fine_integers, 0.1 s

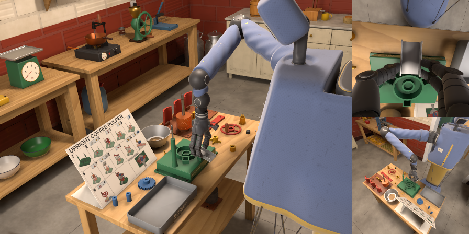R 505 -195 90, 0 6 -100, 4 100 6, 43, tips 0 -33 175, 15 33 177, -15 32 177. Base. Camera -177 1094 1057, 47 -75 -47, -86 -50 -6
50491,-19529,9018,579,31384,1004,4306,0,-3310,17546,1517,3253,17702,-1517,3238,17698,0,0,0

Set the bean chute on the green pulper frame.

50498,-19569,8195,595,31385,1002,2813,0,223,16213,1517,294,16637,-1517,273,16622,6,-1,1
